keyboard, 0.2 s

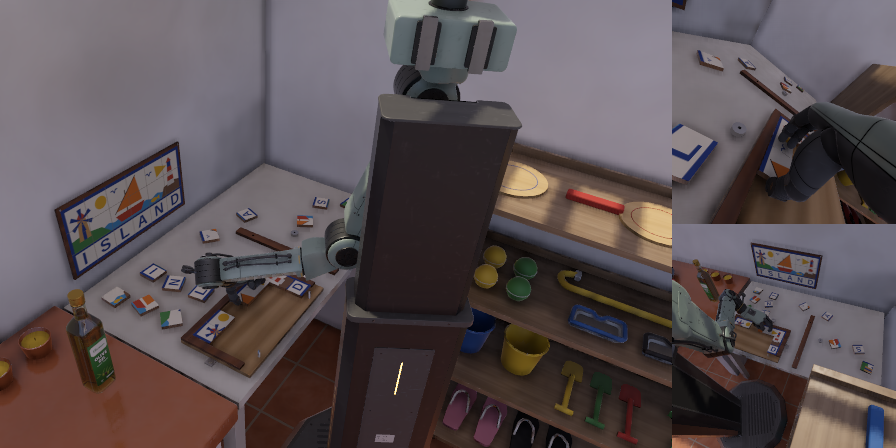R -175 1105 1160, 10 98 17, 46 -20 86, 63, tips 19 15 148, 31 97 150, 8 97 150, -13 48 80. Base. Camera 1145, 5 59 81, 100 -8 0

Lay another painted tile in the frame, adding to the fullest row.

> a2 r1 s5 x1 thumb 0 -2 0 index 0 2 0 middle 0 2 0
